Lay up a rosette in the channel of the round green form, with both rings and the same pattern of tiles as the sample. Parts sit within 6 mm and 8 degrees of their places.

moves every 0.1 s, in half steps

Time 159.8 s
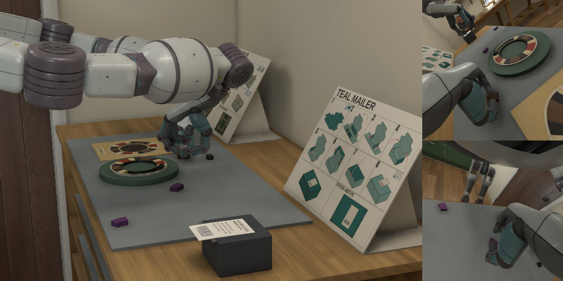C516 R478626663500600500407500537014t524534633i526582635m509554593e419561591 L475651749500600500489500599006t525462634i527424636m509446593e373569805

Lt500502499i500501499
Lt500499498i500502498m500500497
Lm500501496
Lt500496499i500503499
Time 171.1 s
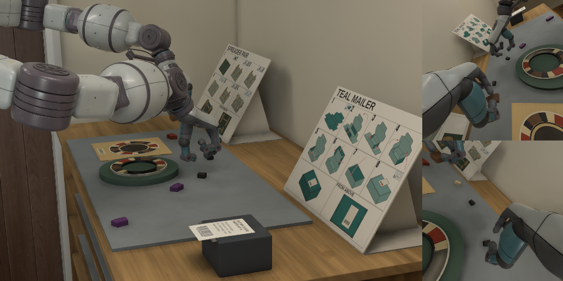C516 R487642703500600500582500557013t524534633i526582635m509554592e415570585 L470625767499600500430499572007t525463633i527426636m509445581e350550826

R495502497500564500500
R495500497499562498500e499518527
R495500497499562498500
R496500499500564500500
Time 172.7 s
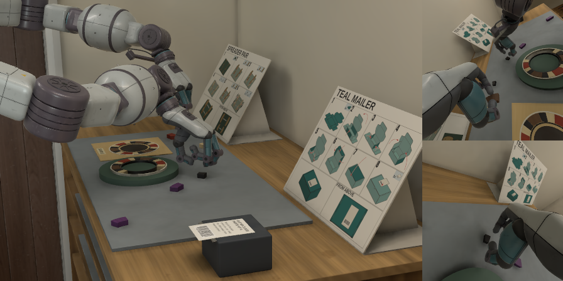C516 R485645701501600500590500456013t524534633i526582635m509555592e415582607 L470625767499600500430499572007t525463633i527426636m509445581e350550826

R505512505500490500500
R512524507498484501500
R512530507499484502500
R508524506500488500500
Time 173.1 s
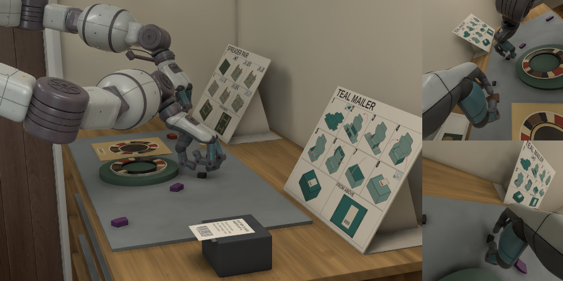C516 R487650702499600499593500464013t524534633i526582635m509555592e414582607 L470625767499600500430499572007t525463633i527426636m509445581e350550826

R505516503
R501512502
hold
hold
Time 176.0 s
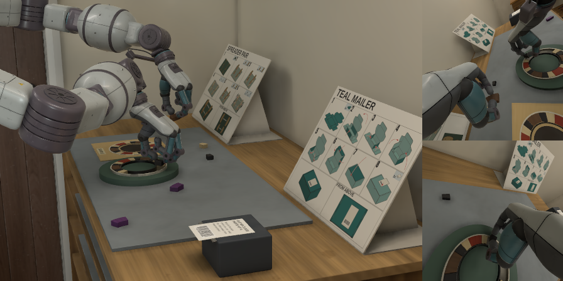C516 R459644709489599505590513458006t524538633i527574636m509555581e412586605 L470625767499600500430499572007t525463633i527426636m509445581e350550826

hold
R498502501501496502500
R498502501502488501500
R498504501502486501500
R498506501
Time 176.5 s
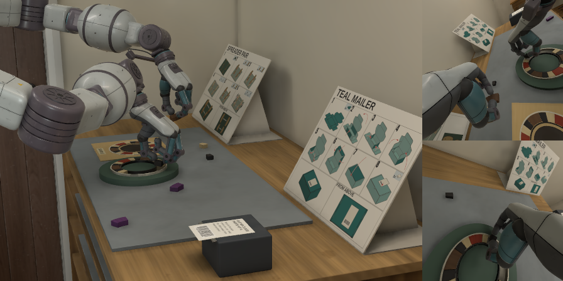C516 R459644709488599506592514464006t524538633i527574636m509555581e412586603 L470625767499600500430499572007t525463633i527426636m509445581e350550826

R498508501
R500510500
R502510499
R502508499
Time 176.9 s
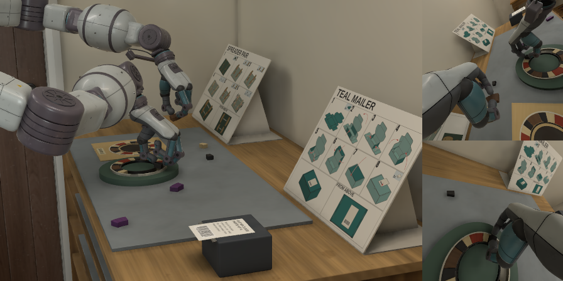C516 R458646709487599506593514465006t524538633i527574636m509555581e412587603 L470625767499600500430499572007t525463633i527426636m509445581e350550826

R502506501499498496500
R501504504497494490500
R497506505496492487500
R497506505494494485500
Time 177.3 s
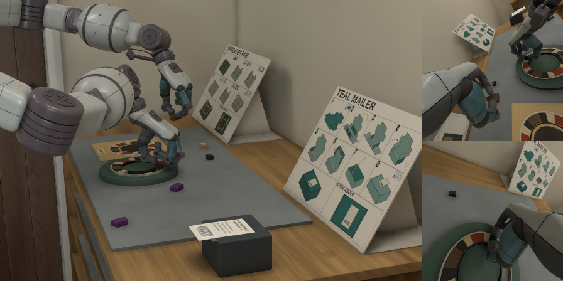C516 R459647709492600504594509468006t524538633i527574636m509555581e412587603 L470625767499600500430499572007t525463633i527426636m509445581e350550826

R497506503494496487500
R499502502497498490500
hold
R500500500500500500500
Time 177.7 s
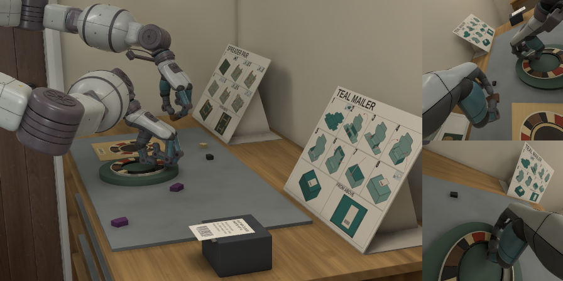C516 R459648709499600501595501469006t524538633i527574636m509555581e412587603 L470625767499600500430499572007t525463633i527426636m509445581e350550826

Re502492501
hold
hold
R500502500t501503499i500497499 L497484490
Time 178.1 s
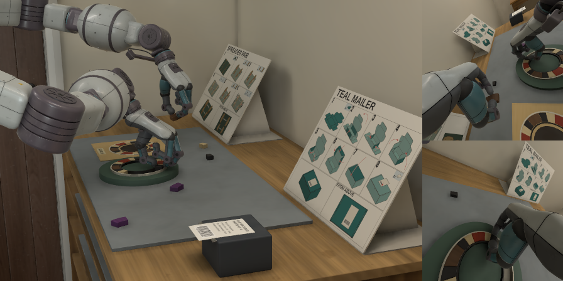C516 R459648709498600501595502469006t524538633i527574636m509555581e412586603 L470625767499600500430499572007t525463633i527426636m509445581e350550826

R500504500t500501500i500499500 L497468482498498501500
Rt500499500i500501500 L498468486
R499500498 L497490490
R500484500t500499500i500502500 L494502472499500504500
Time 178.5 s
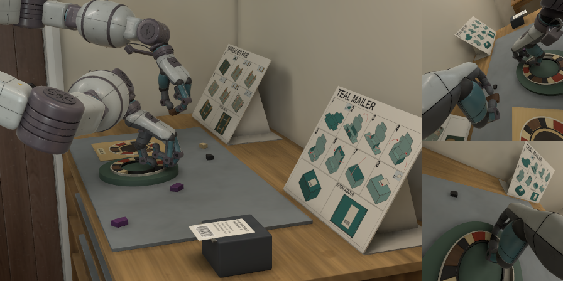C516 R458648709498600501595502469007t524537634i527575635m509555581e412587603 L469620764499600500429500571007t525463633i527426636m509445581e350548826

R502462499t500498500i500502500 L492500448498500507500
R508432485t500497500i499506500m500499504 L488498433498500509500
R515418465t500496500i499507500m500500507e514456467 L487500429498498507500e523492487
R529432432t500498500i499505500m500499509e508456440 L487500429498498507500
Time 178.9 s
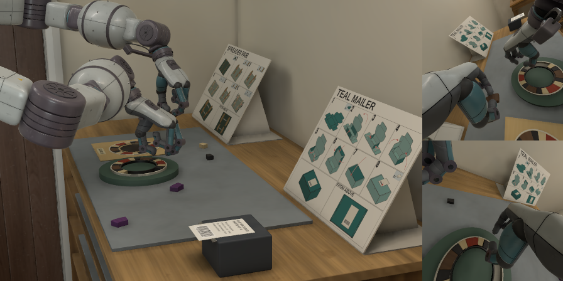C516 R460637707499600501595502469012t524534633i526580636m509554585e414582600 L467621753494600498429497571007t525463633i527426636m509445581e354548824

R540458404498500501500m500500507e498466418 L487498429498498507500
R546480388498500501500t500501500e488478404 L487502431498498509500
R550480387m499501502e484476405 L489500430498498507500
R550484389499500498500e478476406 L490496432496498507500
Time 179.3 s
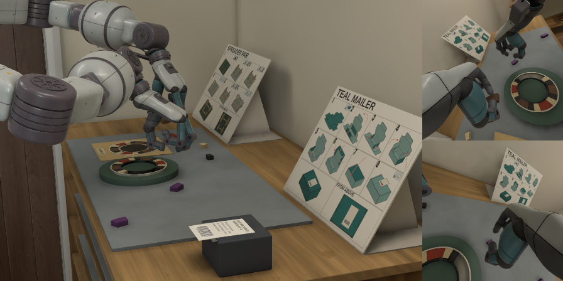C516 R468631686499600501595501469014t524534633i526582636m509554592e412576583 L464621739489599497428494569007t525463633i527426636m509445581e359547821

R546488390m500500501e474478414 L487498431496500507500
R538490404e476482428 L485502431498500507500
R531480425e483480445 L487500431498498507500
R522480450 L488498433498498507500
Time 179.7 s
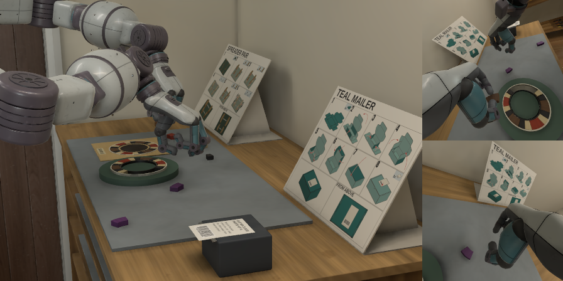C516 R477627667500600500595500469014t524534633i526582636m509554593e408572568 L461620725484599495428492569007t525463633i527426636m509445581e365547817

R512488470 L488512433496498507500
R507496488 L488576433496498507500e535532468
R503498497 L486636433496498509500e538558458
L488628443
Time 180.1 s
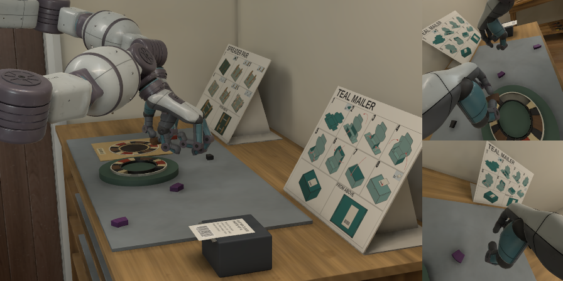C516 R478626663499600500595501469013t524534633i526582636m509554593e406571565 L458633711479597493428489568007t525463633i527426636m509445581e372552810

L494570454499498502500
R500496500499500498500 L496522470498498501500
L490516480
L493512491
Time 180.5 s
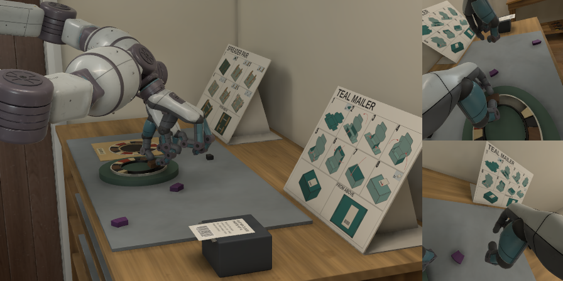C516 R478626663500600500595500469013t524534633i526582636m509554593e407570565 L457643704477597492427488568007t525463633i527426636m509445581e375558806

hold
hold
hold
hold
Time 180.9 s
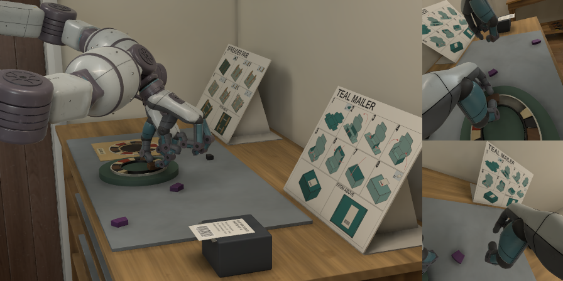C516 R479626663500600500595500469013t524534633i526582636m509554593e407571565 L457644703477597491427489568007t525463633i527426636m509445581e375558806

L498500501504500499500
L498504501509498493500
L498508499509498493500
L498512499
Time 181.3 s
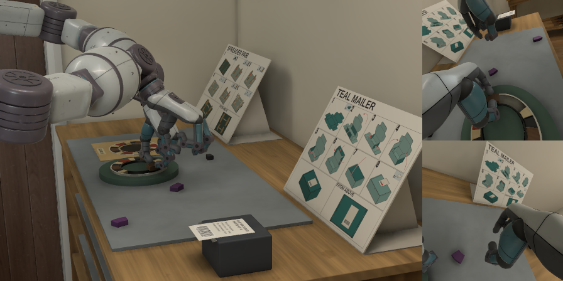C516 R478626663500600500595500469013t524534633i526582636m509554593e407571565 L456644703480598495426488567007t525463633i527426636m509445581e376557806

L500512500501500498500
L504508499
L504504501499496498500
L503504503494492493500
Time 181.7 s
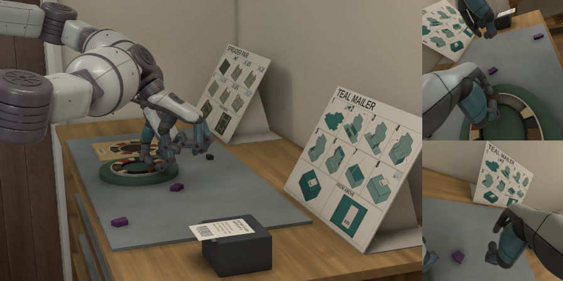C516 R478626663500600500595500469013t524534633i526582636m509554593e407571565 L457646703481598496426488566007t525463633i527426636m509445581e376558806

L500508506489492489500t500497500i500504498
L500508506488492487500e473510522
L499504504491494490500t500496499e480506518
L501500502494496493500
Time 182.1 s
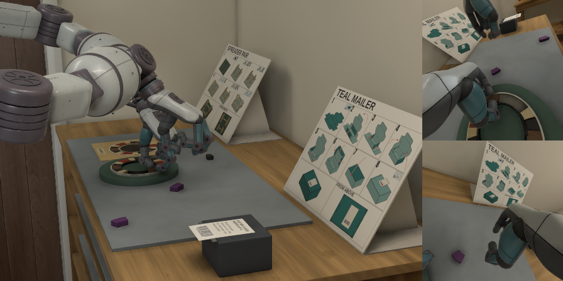C516 R478626663500600500595500469013t524534633i526582636m509554593e407570565 L458647704489599488422499562007t525463634i527427635m509445581e371559810

hold
L500500500
hold
hold
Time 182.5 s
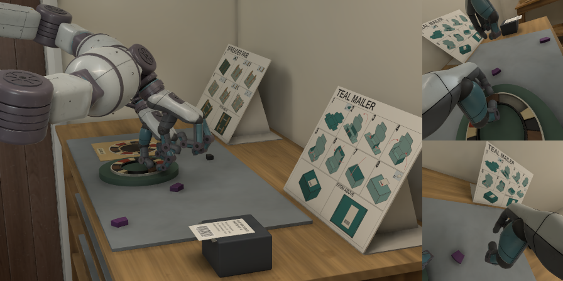C516 R478626663500600500595500469013t524534633i526582636m509554593e407571564 L457647704490599487421500562007t524463634i527426635m509445581e370560810

hold
L500502500t500498499i500502499
Lt500499500i500501500
Lt500501500i500499500
L500500500
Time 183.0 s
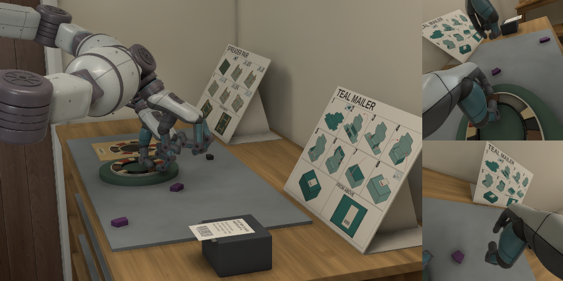C516 R478626663500600500595500469013t524534633i526582636m509554593e407571565 L457647704490599487421500562007t524463634i527426636m509445581e370560810

L500488500t500502500i500498500
L501472502t500503500i500498500
L503456518500494500500t500505500i499493500m500500503
L500452539502488499500t500503500i499493500m500500507
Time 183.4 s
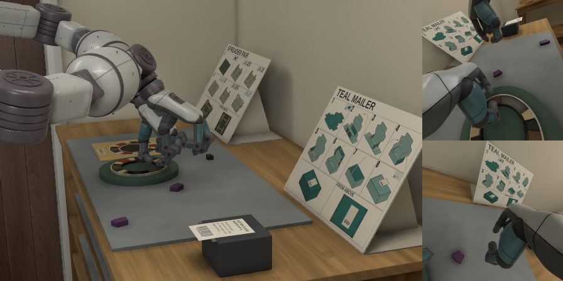C516 R479626663500600500595500469013t524534633i526582636m509554593e407571564 L458643705490599487421500561011t524466634i527423636m509445582e369558812

L501466579504476499500t500501500m500500508e455472539
L501484610503466497500t500498500m500500507e439478548
L502498628503460497500m500500505e429486553
L501504631506460498500e432494548
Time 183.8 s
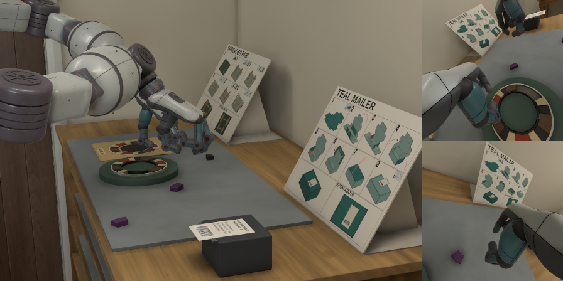C516 R478626663500600500595500469013t524534633i526582636m509554593e406570565 L458638725494599487410500543014t524466634i526418636m509446591e358554821

L503502630508460498500e436496540
L506496627508458498500m500500501e437492536
L504498628506458498500e444492530
L502502628506458500500e449494526
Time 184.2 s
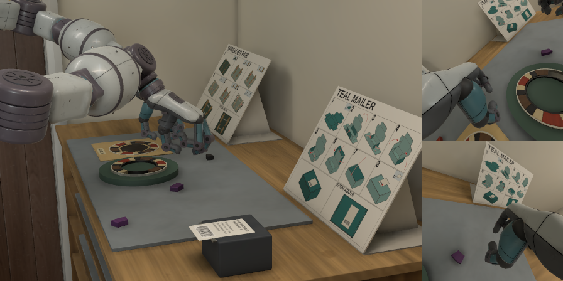C516 R479626663500600500595500469013t524534633i526582636m509554593e407570565 L459638750498599490401500516014t524466634i526418636m509446592e346553828

L505500629508460500500e454494523
L504500628508460500500e459494517
L504500628508460500500e464494514
L504502628507458502500e470496512
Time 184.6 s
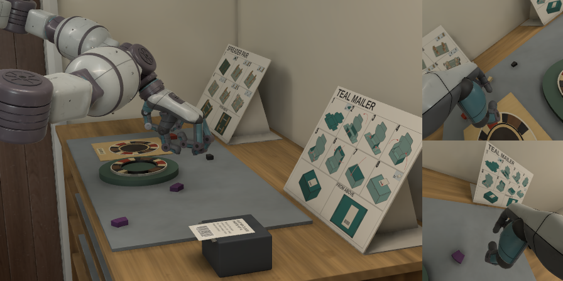C516 R479626663500600500595500469013t524534633i526582636m509554593e406570565 L460638777501600494401500487013t524466634i526418636m509446593e337551832

L504510628507460502500e479498508
L503520626507460502500e485502506
L505522609506466500500e492504502
L502528584507472502500
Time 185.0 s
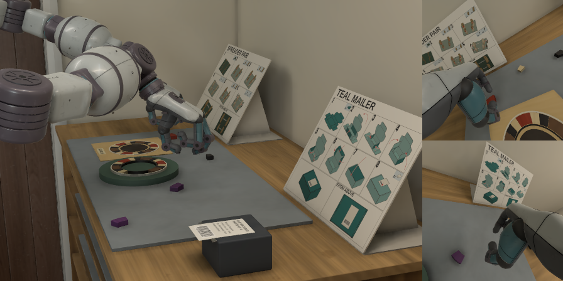C516 R478626663500600500595500469013t524534633i526582636m509554593e406570565 L461641801500600497408499461013t524466634i526418636m509446593e333551834

L503524557506482500500
L503516534504488501500
L502508514
hold
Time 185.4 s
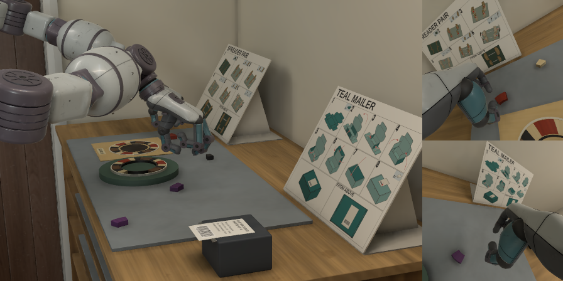C516 R478626663500600500595500469013t524534633i526582636m509554593e406570565 L461645810499600500412499452013t524466634i526418636m509446593e334553833

L499500498
hold
hold
L508512490500496500500
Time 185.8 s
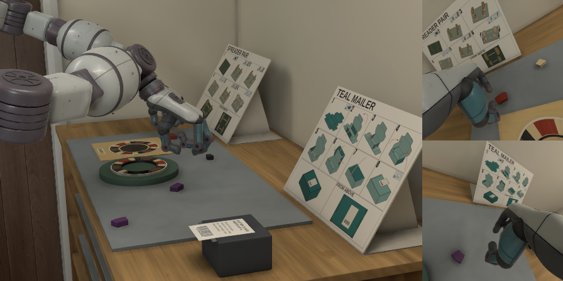C516 R478626663500600500595500469013t524534633i526582636m509554593e406570565 L461645810500600500412500452013t524466634i526418636m509446593e334553833

L514524482499492498500
L515530479500492500500
L511524489500494500500
L506516492500496500500
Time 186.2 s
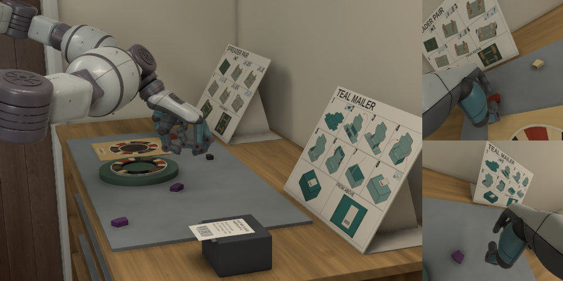C516 R479626663500600500595500469013t524534633i526582636m509554593e406571565 L464650807500600500415500448013t524466634i526418636m509446593e338556831

L501512498
hold
hold
hold
L500502500t500499500i500502500
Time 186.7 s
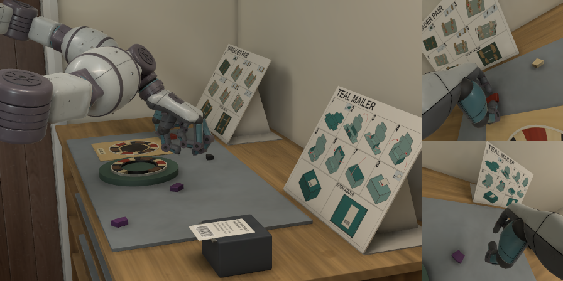C516 R478626663500600500595500469013t524534633i526582636m509554593e406570565 L464651806500600500415500447013t524466634i526418636m509446593e339557831

Lt500496500i501505500
L498502501i501505500
Lt500496500i501506500
Li501505500
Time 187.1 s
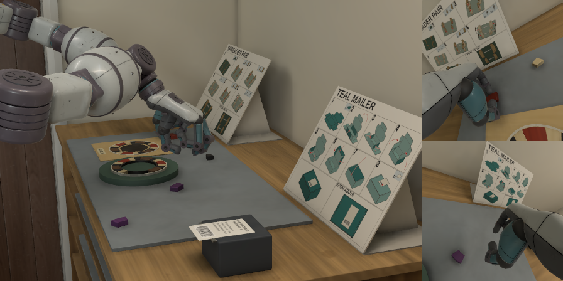C516 R478626663500600500595500469013t524534633i526582636m509554593e406570565 L464651807500600500415500448007t524462634i527424636m509446593e338557831

Li501505500
Lt500502499i500501499
Lt500499498i500502498m500500497
Li500502498m500501496
L502498499t500496499i500504499
